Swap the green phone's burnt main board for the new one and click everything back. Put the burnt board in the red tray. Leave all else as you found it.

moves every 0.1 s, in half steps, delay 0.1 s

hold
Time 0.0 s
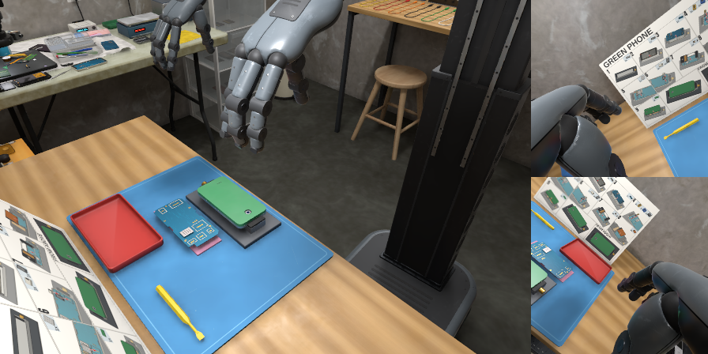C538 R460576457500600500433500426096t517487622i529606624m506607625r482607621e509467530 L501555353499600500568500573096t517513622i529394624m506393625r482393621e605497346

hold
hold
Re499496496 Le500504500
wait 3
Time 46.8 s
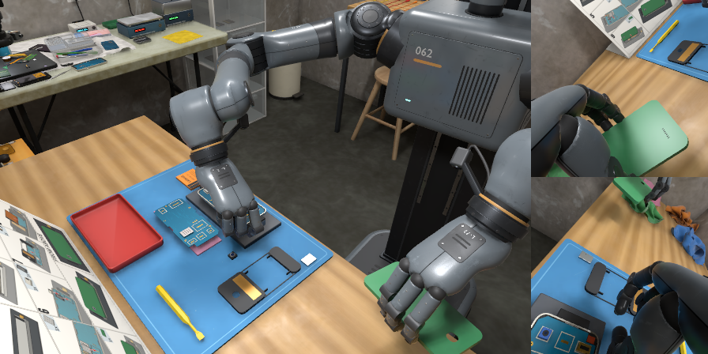C538 R489626378498600502553502415004t517532608i525561609m506544571r487540564e489584481 L549611327500600501589500546068t517494624i528410625m506410625r484410621e660569336

R533504576e507476577 Li502507501r498502500
R525510552 Li502507501r498502500
R515514530503502499500m500500501 Li502507500r498502500
R506510513 Li502507500r498502500
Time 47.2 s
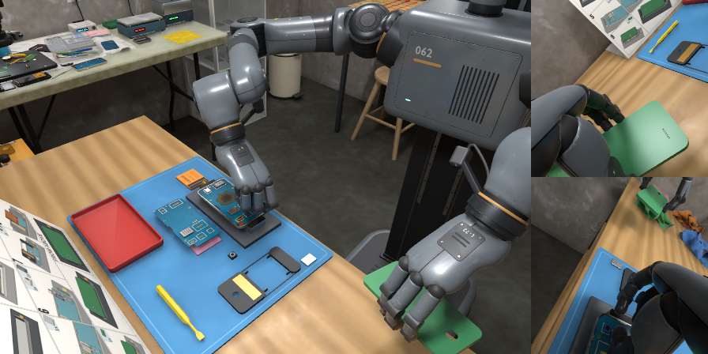C538 R495627392498600502553502415004t517532608i525561609m506544574r487540566e491580498 L549611328500600501589500546068t517494624i527410625m506410625r484410621e660569336

Li502507500r498502500
Li502506500r498502500
R500500500 Li502506500r498502500
R500502500 Li502507500r498502500
R500506500 Li502507501r498502500
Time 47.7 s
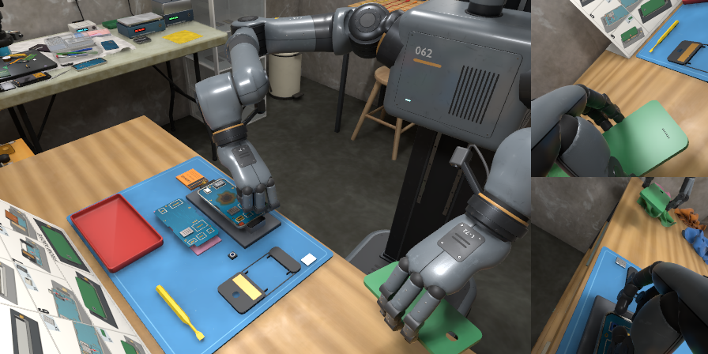C538 R495628393499600503552503415004t517532608i525561609m506544575r487540566e491580499 L549611327500600501589500546068t517494624i528410625m506410625r484410621e660569336

R500512500 Li502507501r498502500
R500514500 Li502507501r498502500
R500512500 Li502507500r498502500
Li502507500r498502500
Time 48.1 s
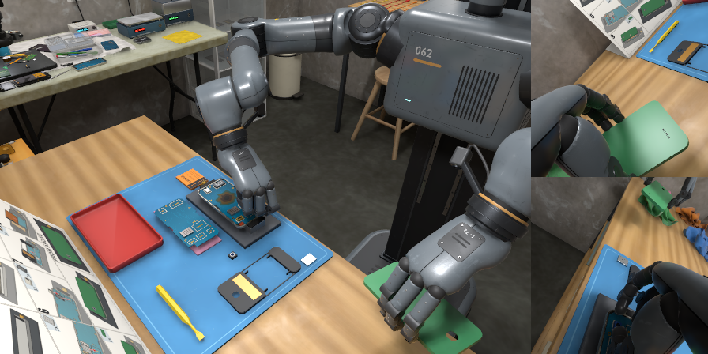C538 R495630393499600503552503415004t517532608i525561609m506544575r487540566e491581499 L549611327500600501589500546068t517494624i528410625m506410625r484410621e660569336

Li502507500r498502500
Li502507500r498502500
Li502506500r498502500
Rt500503500i500498500 Li502506500r498502500
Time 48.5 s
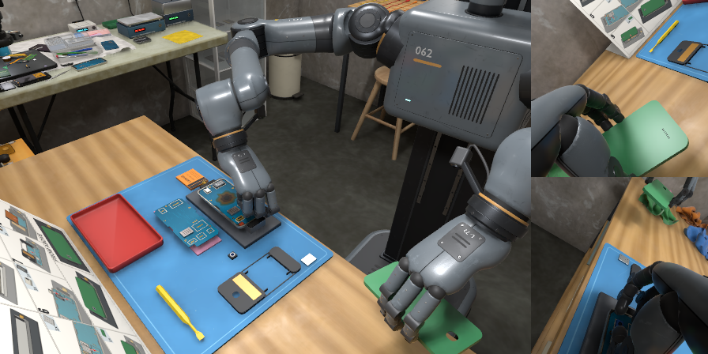C538 R495630393499600503553503415004t517532608i525561609m506544575r487540566e491581499 L549611327500600501589500546068t517494624i528410625m506410625r484410621e660569336

Rt500505500i499495500 Li502507501r498502500
Li502507501r498502500
Rt500504500i499495500 Li502507501r498502500
Rt500498500i499495500 Li502507500r498502500
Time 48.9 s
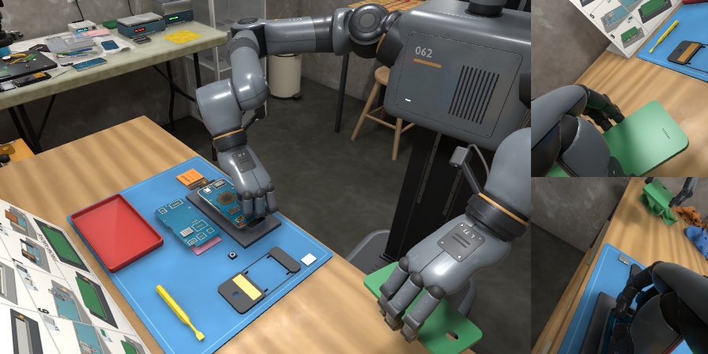C538 R495630393499600503552503415000t517536608i525556609m506544575r487540566e491581499 L549611328500600500589500546068t517494624i528410625m506410625r484410621e660569336

Ri500498500 Li502507500r498502500
R500502500t501503498i500498498m500500499 Li502507500r498502500
Rt501505497i500497497m500500497r500500497 Li502507500r498502501
Rt501506498i500496498 Li502507500r498502501
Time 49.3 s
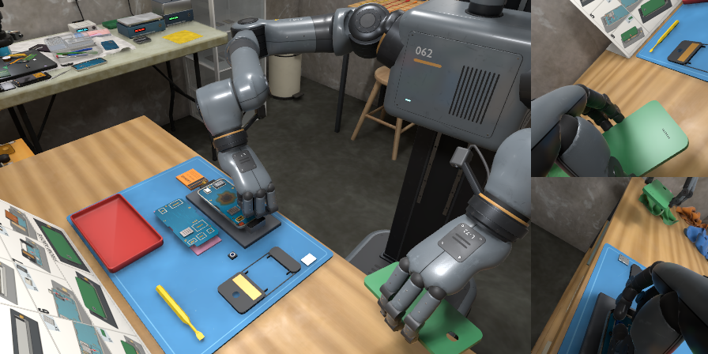C538 R495630393499600503553503415000t517535607i525555609m506544574r487540566e491581499 L549611327500600501589500546068t517494624i527410625m506410625r484410621e660569336

Ri500495497m500500497r500500497 Li502506500r498502500
Rt501506498i500494497m500500497r500500497 Li502506501r498501500
Ri500493496m500500497r500500497 Li502507501r498501500
Rt501507497m500500497r500500497 Li502507501r498502500
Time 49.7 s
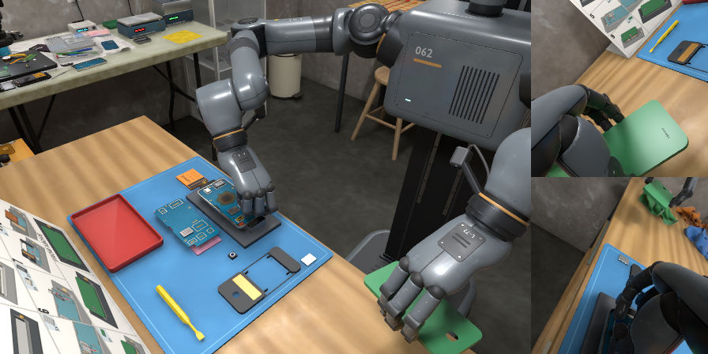C538 R495630393499600503552503415000t517535607i525555609m506544570r487540561e491581499 L549611327500600501589500546068t517494624i528410625m506410625r483409621e660569336

Rt501508497i499492496m500500497r500500497 Li502507500r498502500
R500500500i499492495m500500497 Li502507500r498502500
R500498500m500500497r500501498 Li502507500r498502500
Rt501509496i499491495m500500497 Li502507500r498502500
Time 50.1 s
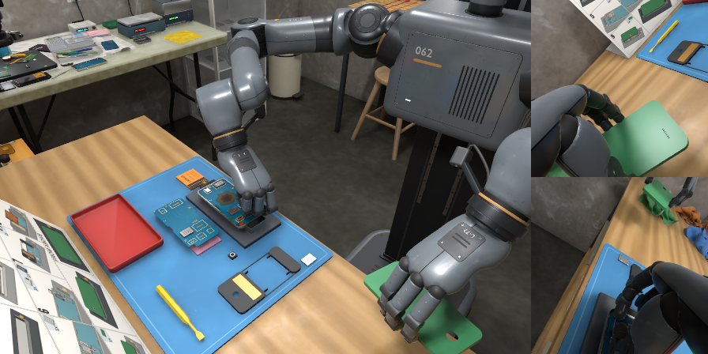C538 R495630393499600503552503415000t517536608i525555609m506544566r487540558e491581499 L549611327500600501589500546068t517494624i528410625m506410625r484410621e660569336

Ri499491494m500501498r500501499 Li502507500r498502500
R500498500r500501499 Li502507500r498502500
Li502507501r498502500
R500496500 Li502507501r498502500
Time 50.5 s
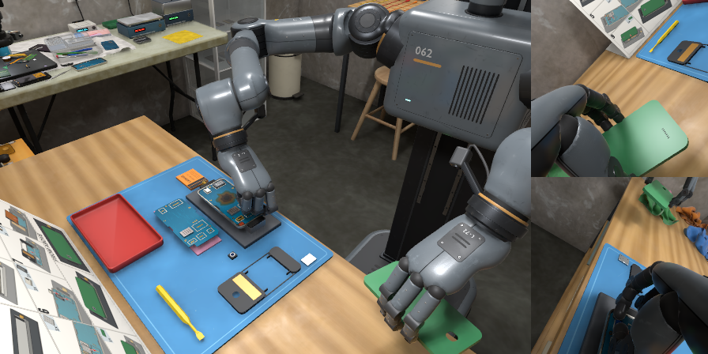C538 R495630393499600503552503415000t517536608i525555609m506545564r487542557e491581499 L549611327500600501589500546068t517494624i528410624m506410625r484410621e660569336

Li502507501r498502500
Li502507500r498502500
R504498498 Li502507500r498502500
R515488483 Li502507500r498502500
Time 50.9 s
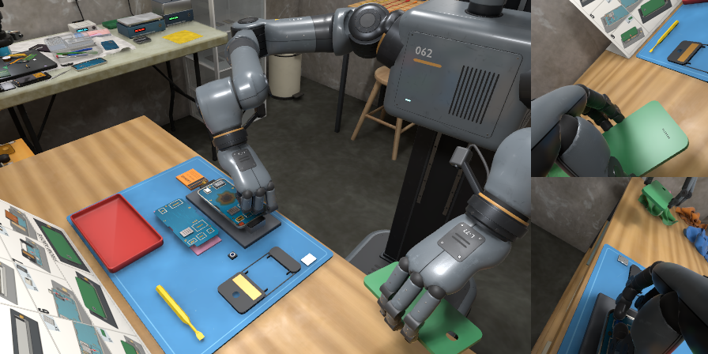C538 R495630393499600503552503415000t517536608i525555609m506545564r487542557e491581499 L549611328500600501589500546068t517494624i527410625m506410625r484410621e660569336

R532480466 Li502507500r498502500
R553484443 Li502507500r498502500
R564496429497498501500 Li502507500r498502500
R562518432 Li502507501r498502500
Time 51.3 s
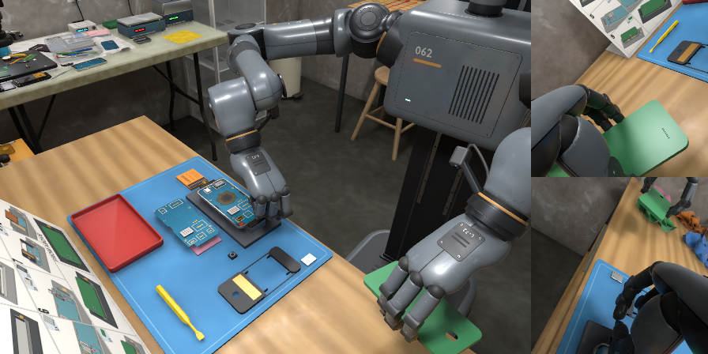C538 R505627382499600502553503415000t517536608i525555609m506545564r487542557e490584489 L549611328500600500589500546068t517494624i528410624m506410625r484410621e660569336

R549538446500500500500 Li502507501r498502500
R526546472 Li502507501r498502500
R510542492 Li502507500r498502500
R502530501e502506501 Li502507500r498502500
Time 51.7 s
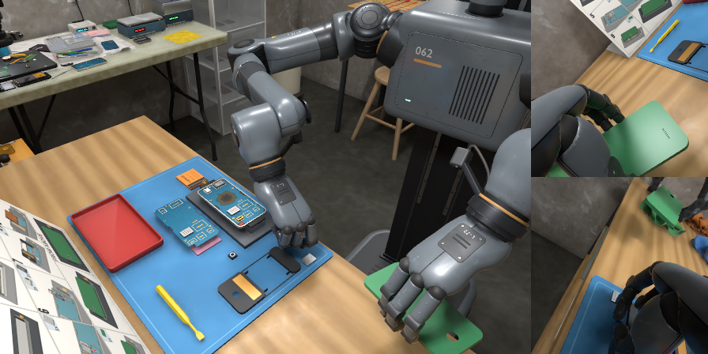C538 R512634374499600503553503415000t517536608i525555609m506545564r487542557e490589481 L549611327500600501589500546068t517494624i528410625m506410625r484410621e660569336

R499518502 Li502507500r498502500
Li502507500r498502500
Li502507500r498502500
Li502507500r498502500
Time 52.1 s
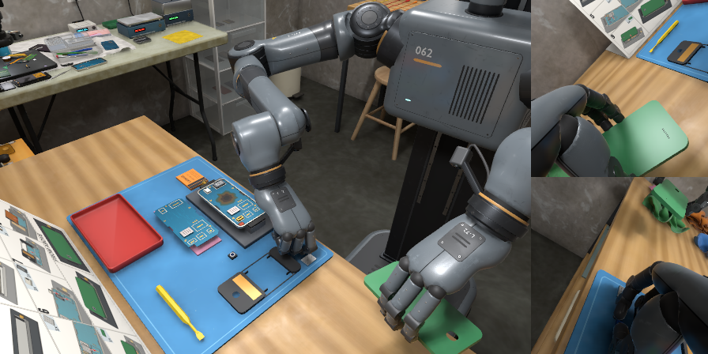C538 R512637374499600502553503415000t517536608i525555609m506545564r487542557e491590481 L549611328500600501589500546068t517494624i528410625m506410625r484410621e660569336

Li502507501r498502500
Rt502507497i500493496r500501500 Li502507501r498502500
Rt501502499i500498499 Li502507501r498502500
R500500500t500499500i500501500r500499500 Li502507500r498502500
